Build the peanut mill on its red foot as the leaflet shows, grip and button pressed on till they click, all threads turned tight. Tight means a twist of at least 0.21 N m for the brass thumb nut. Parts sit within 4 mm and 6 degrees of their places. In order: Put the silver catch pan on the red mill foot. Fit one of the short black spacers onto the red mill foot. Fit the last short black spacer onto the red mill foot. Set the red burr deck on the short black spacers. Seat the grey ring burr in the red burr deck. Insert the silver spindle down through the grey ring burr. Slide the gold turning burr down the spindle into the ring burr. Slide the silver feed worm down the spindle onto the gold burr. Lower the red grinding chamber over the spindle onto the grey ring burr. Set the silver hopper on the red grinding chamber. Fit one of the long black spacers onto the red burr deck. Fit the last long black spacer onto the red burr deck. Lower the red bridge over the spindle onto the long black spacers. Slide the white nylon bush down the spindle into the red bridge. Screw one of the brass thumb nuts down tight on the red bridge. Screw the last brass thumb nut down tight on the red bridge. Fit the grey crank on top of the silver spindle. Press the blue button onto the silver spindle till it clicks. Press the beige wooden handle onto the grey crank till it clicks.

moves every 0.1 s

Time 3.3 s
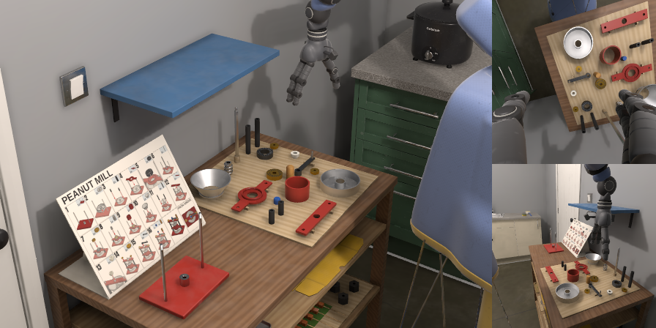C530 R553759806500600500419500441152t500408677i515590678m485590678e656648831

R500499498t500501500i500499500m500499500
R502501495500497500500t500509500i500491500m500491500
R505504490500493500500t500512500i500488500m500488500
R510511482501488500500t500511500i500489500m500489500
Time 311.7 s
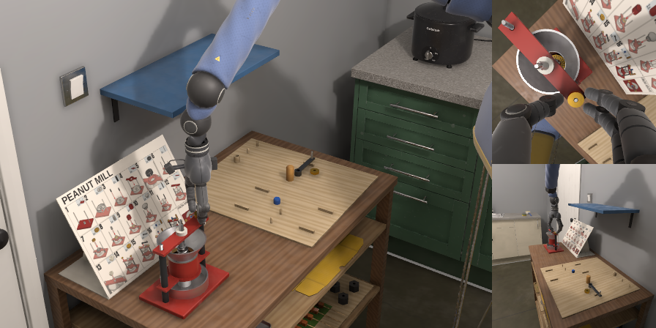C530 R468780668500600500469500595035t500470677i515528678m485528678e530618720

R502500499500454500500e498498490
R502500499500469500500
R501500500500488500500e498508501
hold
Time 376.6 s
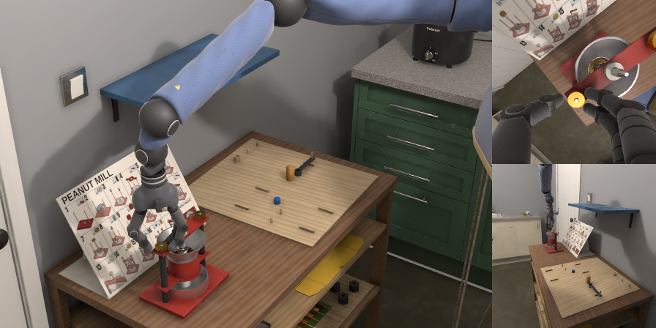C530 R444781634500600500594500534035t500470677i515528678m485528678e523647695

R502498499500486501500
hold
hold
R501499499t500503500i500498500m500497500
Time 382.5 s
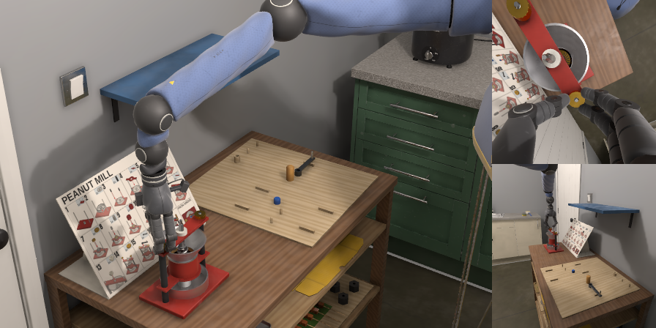C530 R444781635501600500540500408016t500481676i515521678m485519677e523659700

hold
R502498499500502500500
hold
hold
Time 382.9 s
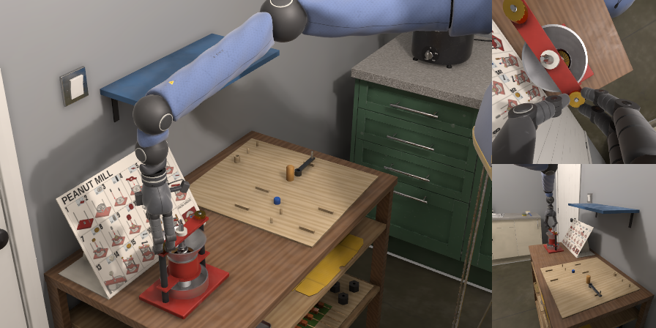C530 R444781635501600500536500407016t500481676i515521678m485519677e523659701

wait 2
Rt500515494i500487496m500489497
R502497499t500499500i500499500m500499500
Rt500498500i500501500m500501500
Rt500498500i500503500m500502500
Rt500498499i500504499m500503499
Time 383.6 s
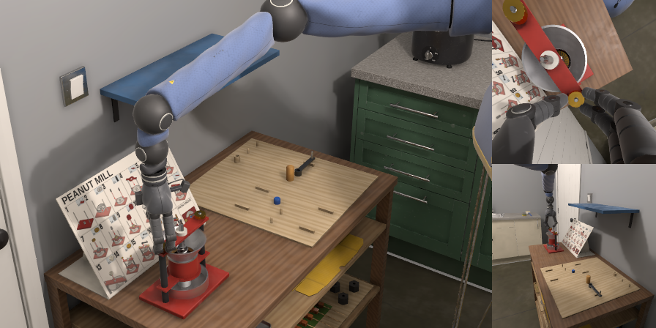C530 R444781635501600500535500406022t500478676i515524678m485521678e523659701

R501497499t500492500i500508500m500508500
R501490499t500491500i500508500m500510500e500491494
R501483499i500504500e498482493
R502476499m500503500e499483496
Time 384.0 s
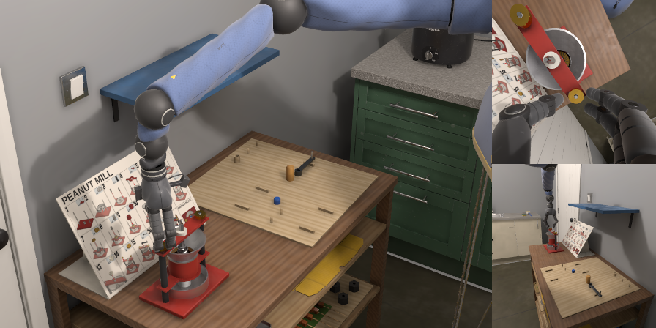C530 R444776635501600500535500406038t500469676i515531678m485530678e523654701

R502474499i500499500e500487498
R501478499m500499500e499491497
R501484499
R501492499
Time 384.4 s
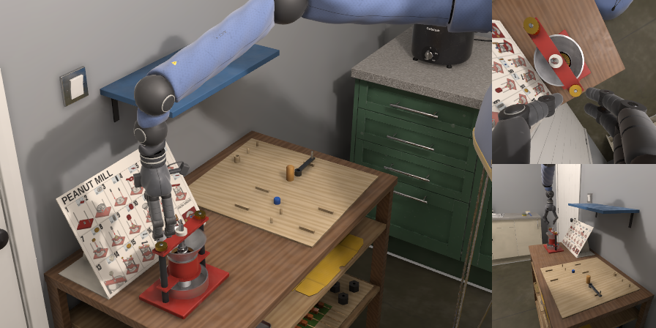C530 R444769635501600500535499406038t500469676i515530678m485530678e523648702

R501496499
hold
hold
hold
B496505499
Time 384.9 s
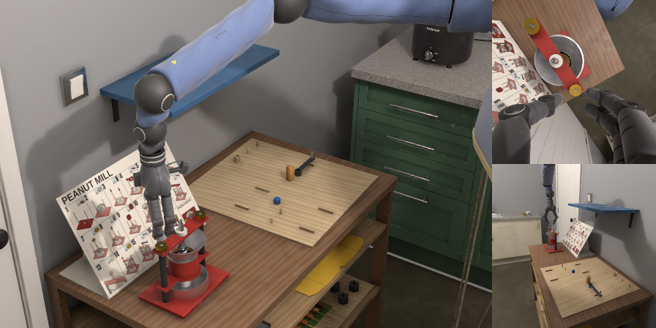C530 R444768635501600500535499406038t500469676i515530678m485530678e523648702

B490513497
B483522495
R504496495501500501500 B477530493
B472538491
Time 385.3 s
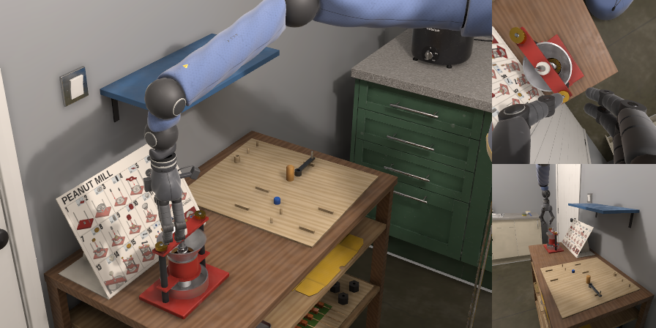C530 R453768628500600500533500406038t500469676i515530678m485530678e531648695

B467544490
B463549489
B462551488
B462552488
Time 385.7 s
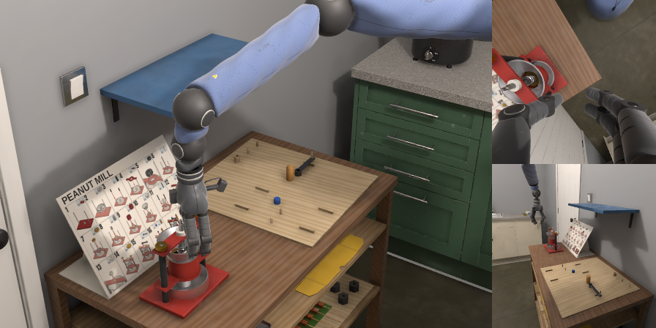C530 R469768614500600500530500405038t500469676i515530678m485530678e549648679

B462550489
B463548489
B467544490
B472538491
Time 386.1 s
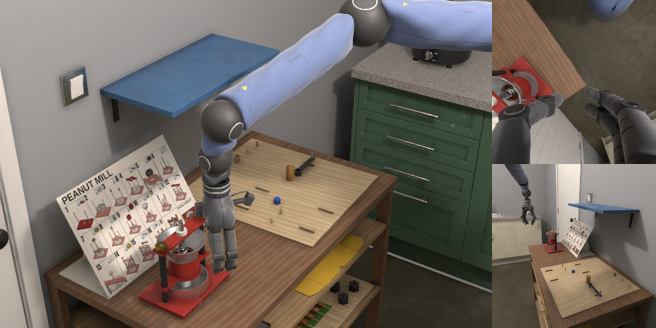C530 R482768602500600500527500404038t500469676i515530678m485530678e567648662

R500499500 B477531493
B483523495
B489513497
hold
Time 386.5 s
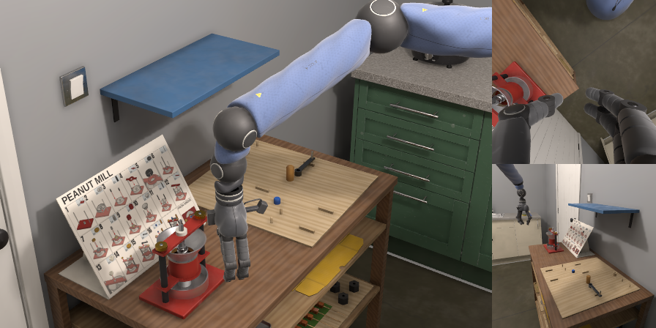C530 R490768595500600500526500403038t500469676i515530678m485530678e575648654

R501499502
hold
hold
hold
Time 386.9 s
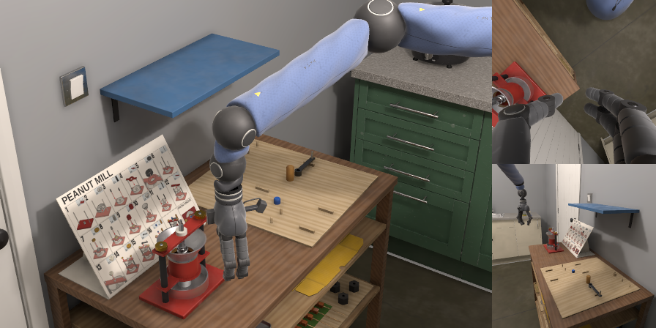C530 R489768596500600500526500403038t500469676i515530678m485530678e575648654

hold
hold
hold
hold
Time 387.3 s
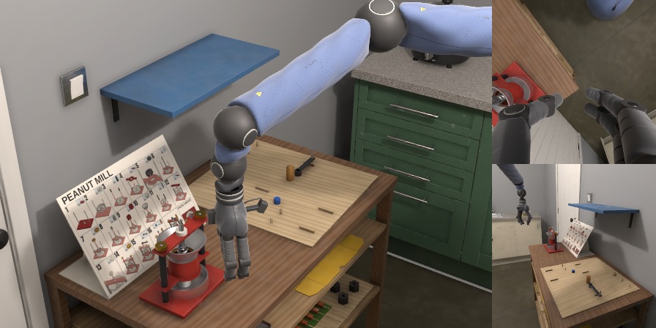C530 R490768595500600500526500403038t500469676i515530678m485530678e575648654

R504502511t500501500i500499500
R509505525t500505499i500496499m500496499
R514509539500499500500t500502500i500498500m500498500
R518511549500498500500t500507498i500494499m500494499
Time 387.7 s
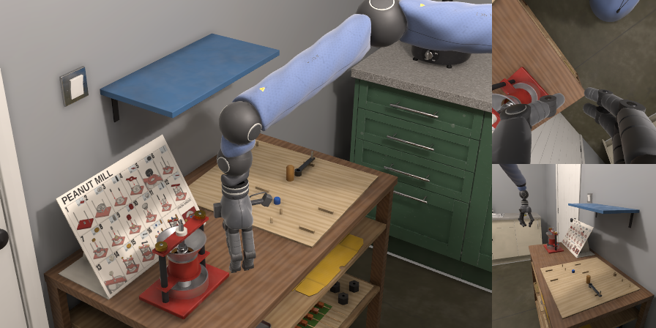C530 R493771609500600500527500404033t500472676i515527678m485528678e577649664

R522513555500497500500t500498501i500501501m500501501e515503546
R524514555500497499500
R525513555500497499500
R527514555500497499500m500501500
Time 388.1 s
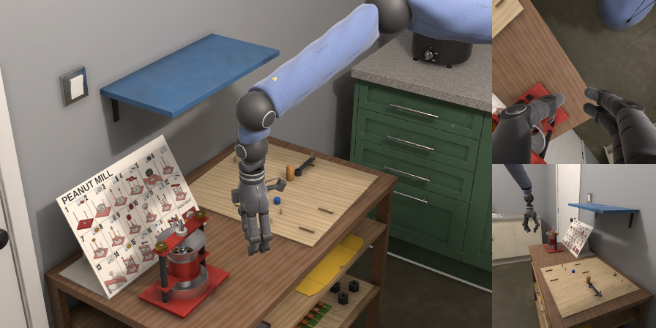C530 R504778634501600500531500405035t500470677i515528678m485528678e585649686

R527512555500497500500e523503545
R528512555500496500500e525503542
R528511555500496499500e525505540
R528511555500497499500e526505538
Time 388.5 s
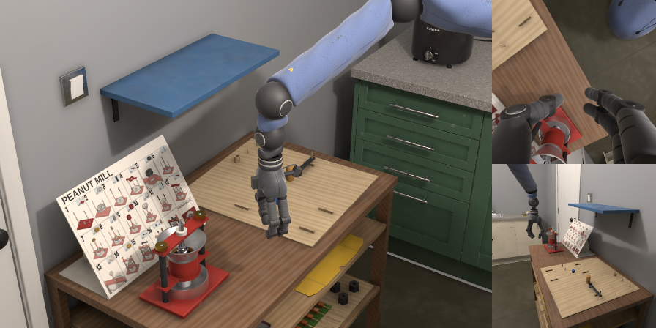C530 R514783656501600500536500407035t500470677i515528678m485528678e597650707

R528511555500497500500e528504537
R528510555500497500500e529504535
R527511555500497500500e528504532
R527512556500497500500e528504531
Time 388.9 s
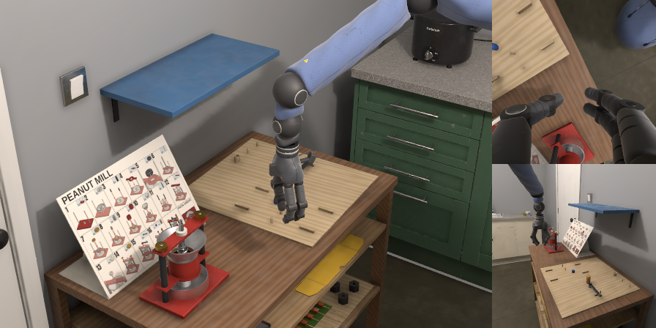C530 R527790684501600499541499409035t500470677i515528678m485528678e610651723

R527510556500497500500e529504529
R527509556500496500500e529504527
R525510557500496500500e527505524
R524510557501497500500e525506520
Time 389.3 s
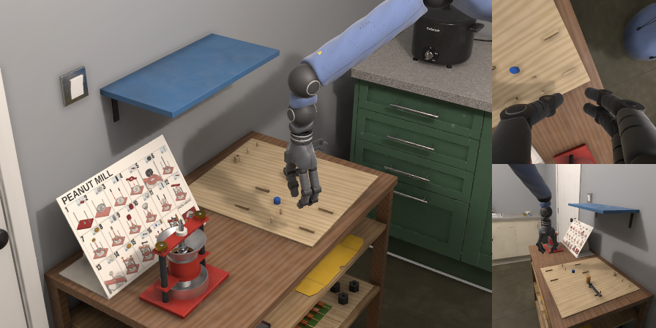C530 R537795710501600499546499411035t500470677i515528678m485528678e624651736

R524510557501497500500e524505518
R522510557500496501500
R521511558501496500500e525516516
R519510558501496500500e521518512
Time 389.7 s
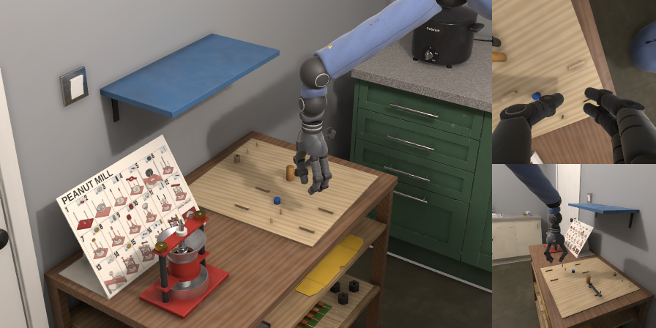C530 R546801736501600499551499414035t500470677i515528678m485528678e636654745

R517511559501496500500e514514508
R513510561501496501500e509510504
R510513559501496501500e504521502
R507513560501496501500e496523498
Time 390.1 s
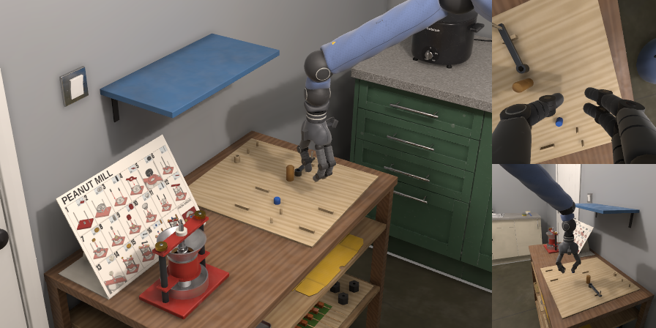C530 R551806760500600499556499417035t500470677i515528678m485528678e642660749

R500514560501495500500
R492514558501494500500
R485513548501495501500
R480513537501496501500e453535461
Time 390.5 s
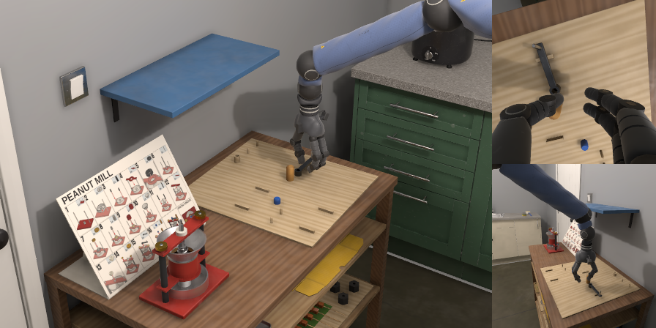C530 R546814788501600498563498422035t500470677i515528678m485528678e633670742

R479511526502496501500e453540456
R480508514502496501500e459550453
R488506505e471543462
R496502498502499501500e485528478
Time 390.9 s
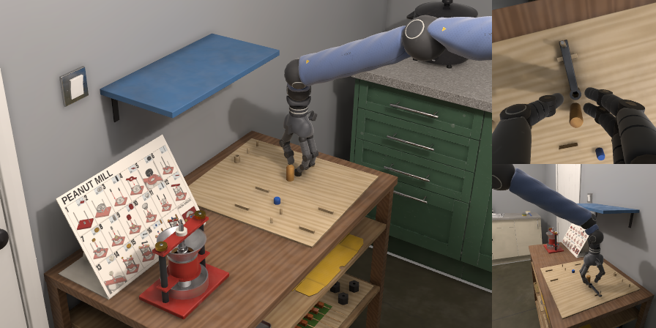C530 R539818795501600499566499425035t500470677i515528678m485528678e618684726

R501497497e492516489
Re493514490
R503498497500500500500e492513488
R503498496e492513488
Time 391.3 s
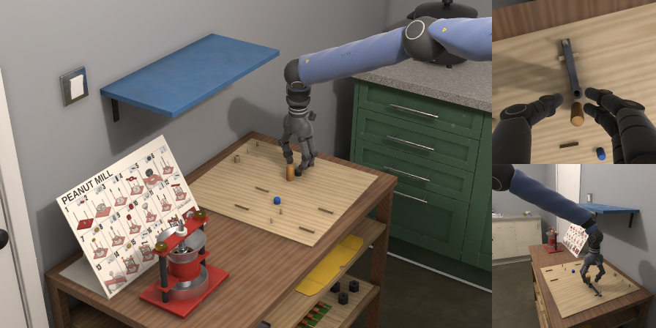C530 R538818795500600500566500425035t500470677i515528678m485528678e618684726

Re493512490
hold
hold
R506502499
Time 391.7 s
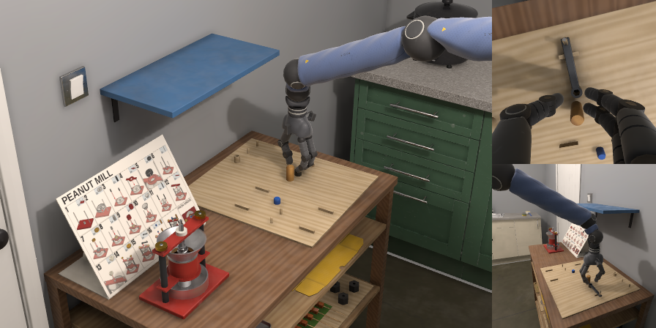C530 R538818794500600500567500425035t500470677i515528678m485528678e618684726

R510510499501501500500
R510515498
R506515497
R503509496
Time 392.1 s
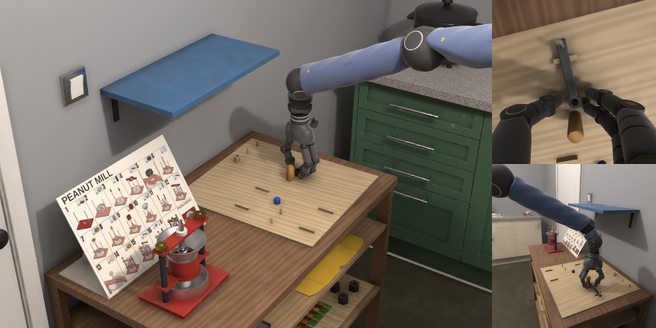C530 R540824795500600500566500425035t500470677i515528678m485528678e617690723

R502502496
R504501497
hold
Rt500501500i500499500
R504499497t500505500i500495500m500495500
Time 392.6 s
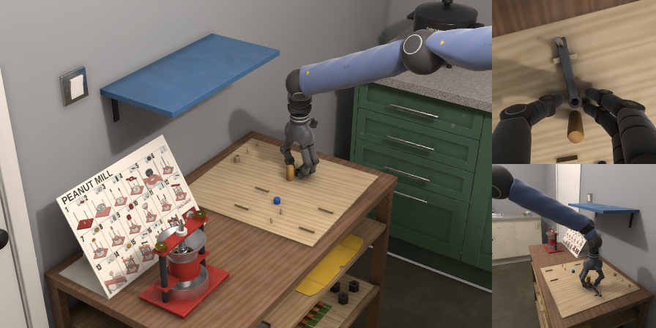C530 R540824795500600500566500425035t500470677i515528678m485528678e617692722

R504497497
R504496497t500505500i500495500
Rt500505500i500495500m500495500
Rt500505500i500495500m500495500
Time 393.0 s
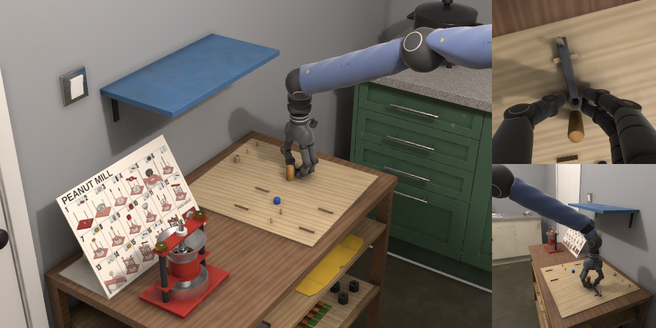C530 R540824795500600500566500425025t500475677i515523678m485523678e617690723

Rt500505500i500495500
Rt500505500i500495500m500495500
Rt500505500i500495500m500495500
Rt500505500i500495500m500495500
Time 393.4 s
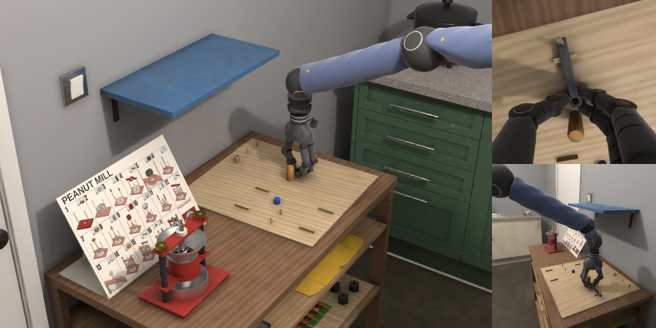C530 R540824795500600500566500425014t500481677i515517678m485518678e617690723

Rt500500499i500495500m500501500
Rt500505498i500497499m500496499
Rt500511495i500493496m500491496
Rt500517493i500490495m500487495
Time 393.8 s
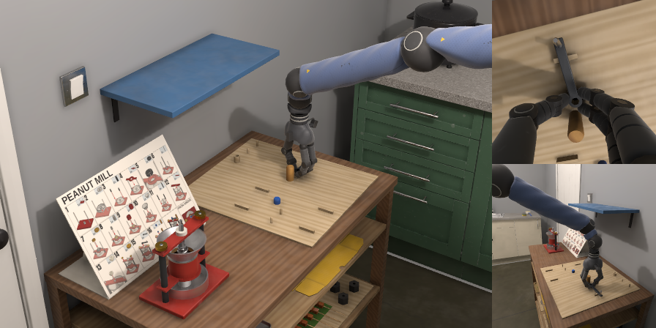C530 R540824795500600500566500425011t500482676i515515678m485517678e617690723

Rt500513495i500492496m500490496
Rt500511496i500491497m500492498
R505492497t500510496
R505484498
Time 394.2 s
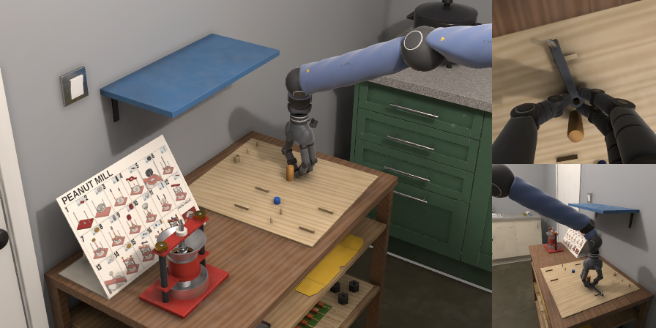C530 R540824795500600500566500425008t500484676i515515678m485515678e618689724

R510483497501501502500
R515486492502500503500t500511496i500490496m500492497e528483530
R518486492503500503500t500512495i500489495
R515486488503500503500t500515494i500487495m500490496
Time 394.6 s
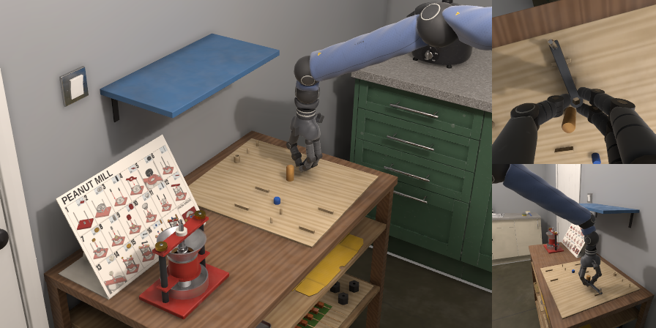C530 R544818793496600504566505425008t500484676i515515678m485515678e632677739

R509482477504500504500t500515493i500487494m500489495e534490525
R502476466505500505500t500516493i500486494e537492523
R490472459504500506500m500489496
R478472454503500505500
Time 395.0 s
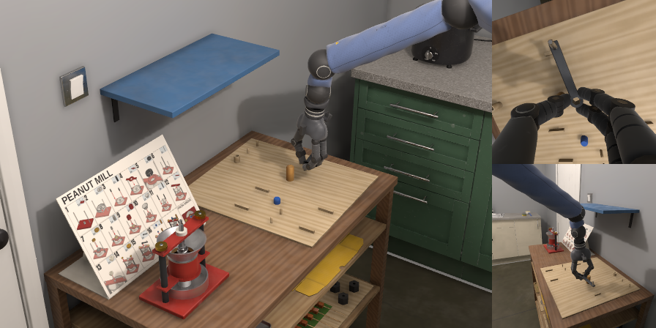C530 R544809780488599510565515425007t500485676i515515678m485514677e648670751

R469475452501500503500
R465478453500500502500
R462480455
R462480456500500501500
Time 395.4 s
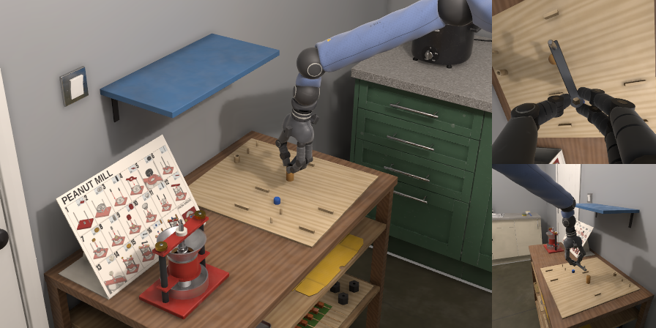C530 R530800760485598512564519426007t500485676i515515678m485515677e641668747

R461481457e464498477
R460481458499500501500e460498474
R458481458
R458483459
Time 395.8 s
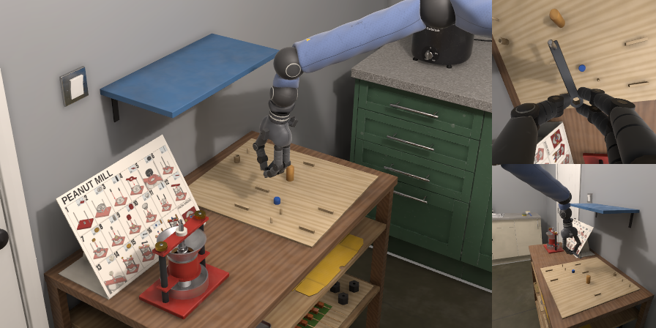C530 R511792742484598511564519425007t500485676i515515678m485515677e627666737

R457483459
R457482459
R458483459501500501500
R458483460
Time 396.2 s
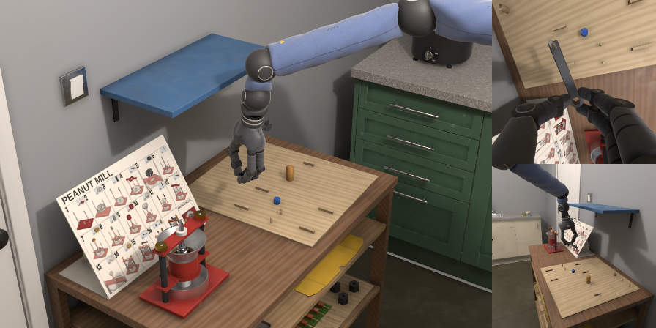C530 R492786724483598511564519425007t500485676i515515678m485515677e610666722

R458483460502500501500e458497449
R457483459502500502500e459495446
R458482459502500502500
R459482460503500503500
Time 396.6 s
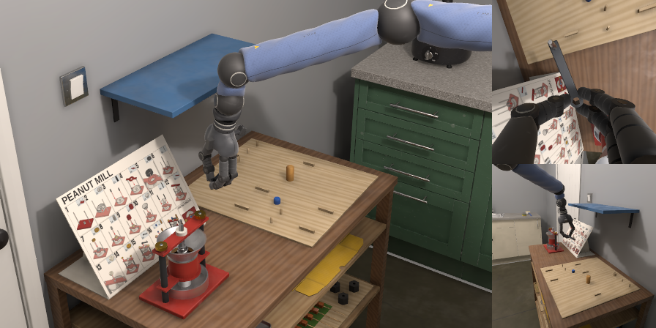C530 R473780706481598512563521426007t500485676i515515678m485515677e593663700

R463483461503500504500
R468484465503500504500
R477486473502500503500
R486490480502500503500
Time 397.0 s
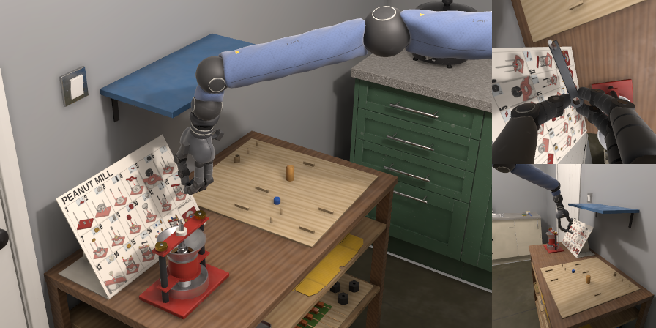C530 R458773692477596515562527426007t500485676i515515678m485515677e584663682

R494494489
hold
hold
R502498498
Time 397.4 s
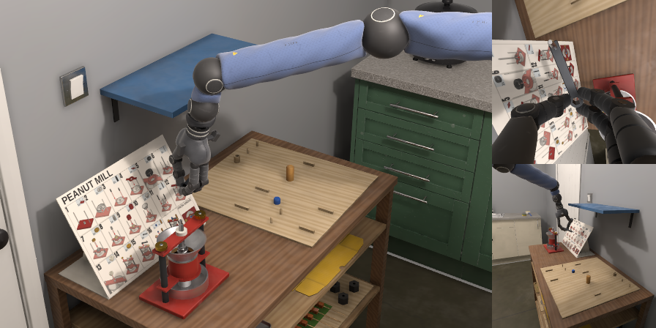C530 R455772689475595516562529427007t500485676i515515678m485515677e583662680

hold
Re497516488
Re497522488
Re497521488
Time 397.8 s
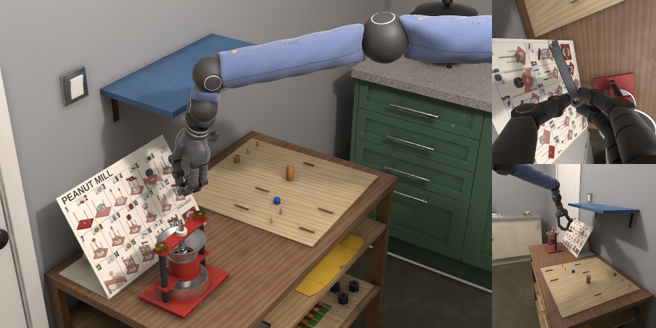C530 R455772689475595516562529427007t500485676i515515678m485515677e583666680

Re497518488
R503498499t500515494i500485494e497517488
Re497515488
Re496513487
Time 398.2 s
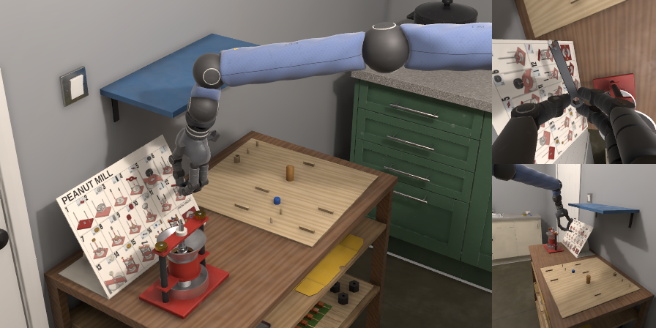C530 R455772689475595516562529427007t500485676i515515678m485514677e585672681

Re497513488
R503498499e496515487
Re497514488
Re498513490
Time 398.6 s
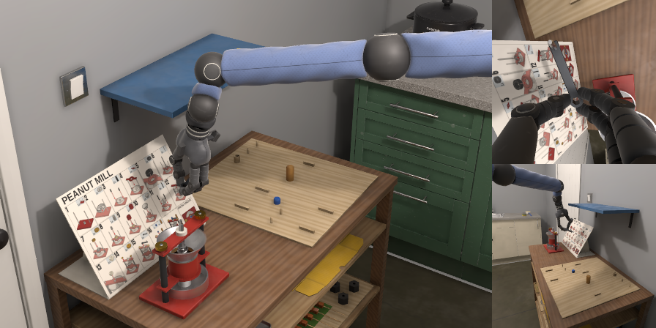C530 R455772689475596516562528427007t500485676i515515678m485514677e586679681

Re498512489
Re498511489
Re499515489
Re501521489
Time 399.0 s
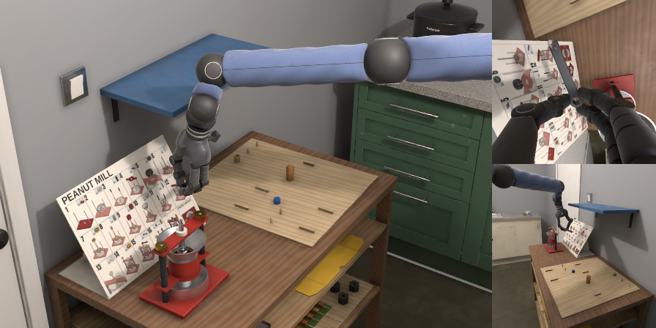C530 R455772689475595516562529427007t500485676i515515678m485514677e586681681

R502498498500500500500e503528490
Re504535488
Re504533488
Re504525491
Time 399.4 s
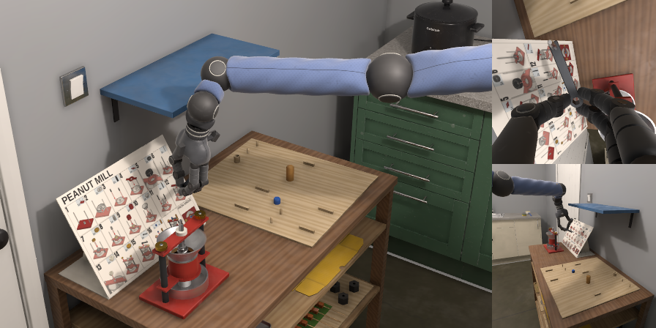C530 R455772689475596516562528427007t500485676i515515678m485514677e588691679

Re503518493
Re502515492
Re502516491
R502498497e502516491
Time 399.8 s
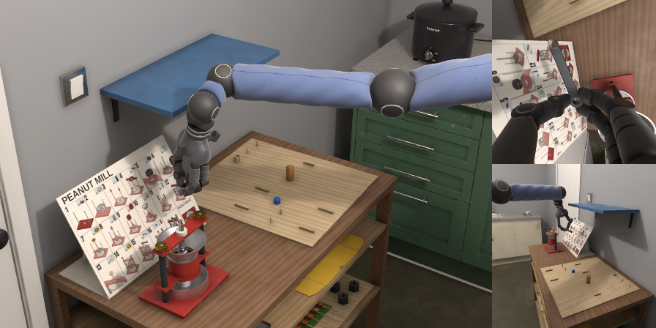C530 R455772689475596516562528427007t500485676i515515678m485514677e591700677

Re503516491
Re503516491
Ri500484493m500490497e503516490
Re504517490
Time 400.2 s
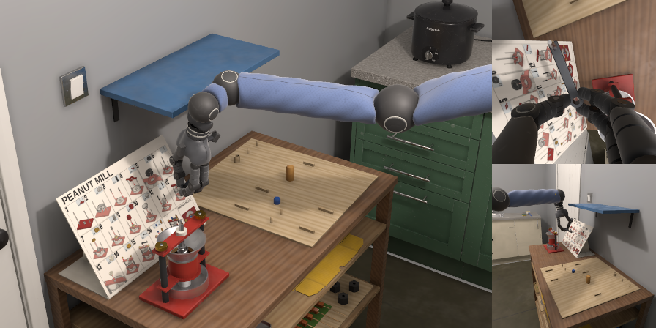C530 R455772689475596516562528427007t500485676i515515678m485515677e593709674

Re503514490
Re503513491
R502498498e503513491
Re503512491
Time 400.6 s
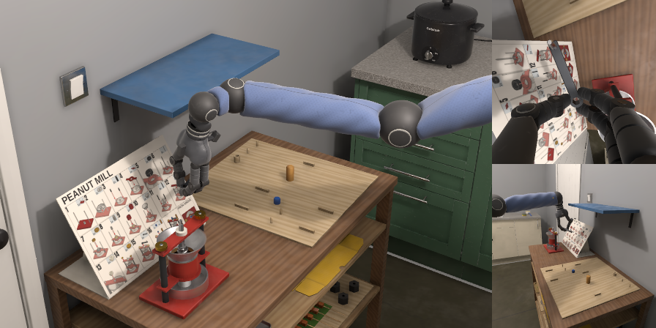C530 R455772689475596516562528427007t500485676i515515678m485514678e596718669

Re502508492
R502498497
hold
hold
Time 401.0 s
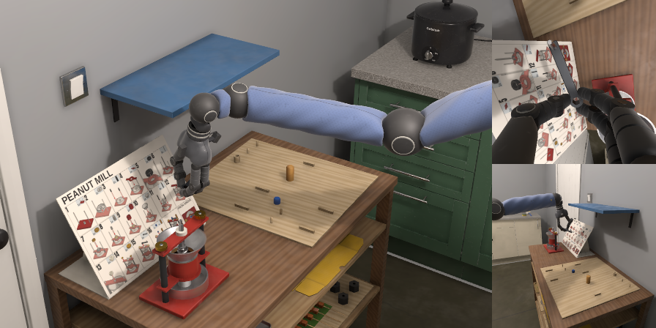C530 R456773689475595516562529427007t500485676i515515678m485514678e598722667

R501497499
hold
R501496495
R500496484
R498493472499500498500
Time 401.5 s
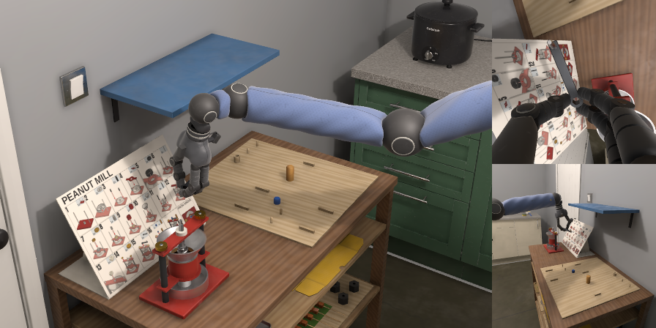C530 R455772688475595517562529427007t500485676i515515678m485514678e597722665

R497488460498500493500
R497483452496500489500
R498480450494500486500
R499480452494500485500e465435473
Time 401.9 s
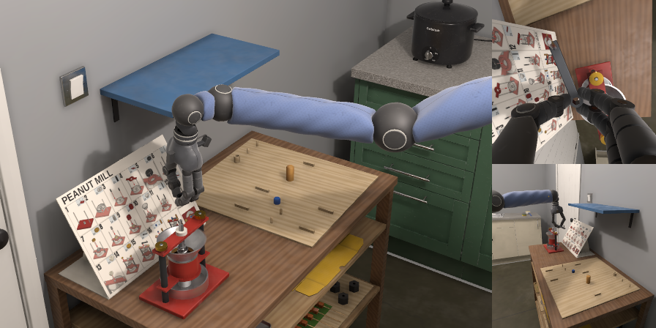C530 R454767668489599510565515425007t500485676i515515678m485514678e588709653

R496487452495500487500e469431475
R494498455496500491500e474435474
R494503467498500496500e482449478
R497504480e489465484
